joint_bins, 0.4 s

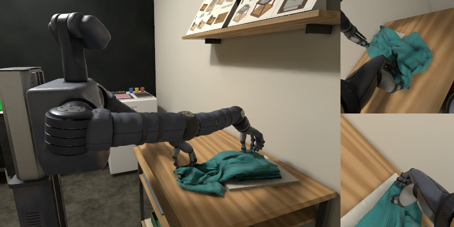R joints 81 -15 -78 21 58 -48 23, 752 93 873, 8 0 -100, 94 33 8, 36, tips 15 21 124, 21 72 125, 4 72 125, -13 73 121, -28 74 109. L joints 45 37 -64 130 29 -87 55, 430 68 831, 0 0 -100, -94 35 0, 34, tips 15 -22 125, 21 -71 126, 4 -72 125, -12 -72 122, -28 -76 110. Torso joints 628. Base. Camera 204 -758 1300, 19 95 -26, 98 -20 -1

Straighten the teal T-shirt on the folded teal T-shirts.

128 128 128 127 128 128 127 60 128 130 128 128 124 128 128 124 128 128 125 128 128 124 128 128 128 128 128 128 128 128 46 128 124 128 128 134 128 128 132 128 128 133 128 128 131 128 128 128 128 128
